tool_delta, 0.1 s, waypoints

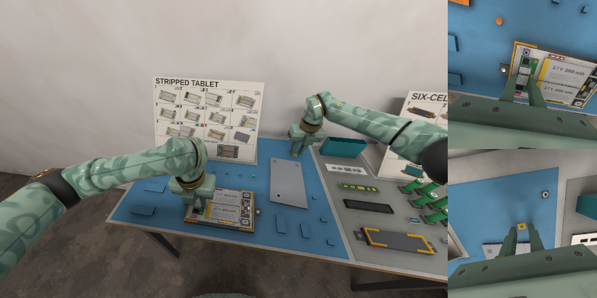R 301 443 430, 0 100 0, 100 0 -6, 24. L -79 436 209, 0 100 0, 99 0 -15, 24. Base. Head 0 45. Camera 1291, 0 71 71, 100 0 0

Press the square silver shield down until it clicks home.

R500500508500500499500 L501490496500499499500 B500500500 E499500
